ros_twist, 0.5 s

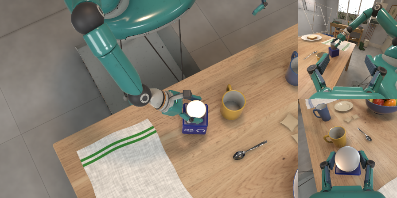R 603 -69 129, 35 72 -59, 89 -46 -3, 65. L 389 214 274, 32 -95 -7, -94 -32 13, 96. Camera 1104 -481 1656, -37 17 -91, 47 88 -2

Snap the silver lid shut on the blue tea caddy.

right_twist: {linear: {x: 0.000, y: 0.002, z: -0.003}, angular: {x: -0.07, y: -0.03, z: 0.00}}
right_gripper: {position: 0.055}
left_twist: {linear: {x: 0.000, y: 0.000, z: 0.000}, angular: {x: 0.00, y: 0.00, z: 0.00}}
left_gripper: {position: 0.096}
